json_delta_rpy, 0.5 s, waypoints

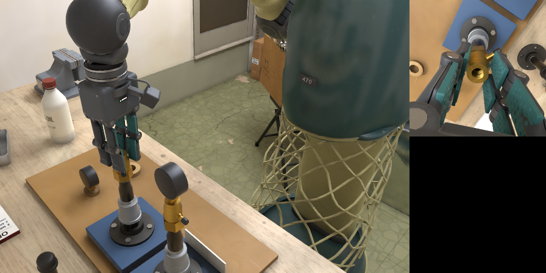R 842 39 230, 0 -1 -100, 97 25 -1, 26. Base. Camera 1080 528 620, -55 -62 -56, -74 67 0

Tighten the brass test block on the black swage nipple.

{"arm": {"position": {"x": 0.2, "y": -0.3, "z": -1.0}, "rotation": {"roll": 0.2, "pitch": 0.0, "yaw": -0.1}, "grip": 0.37}}
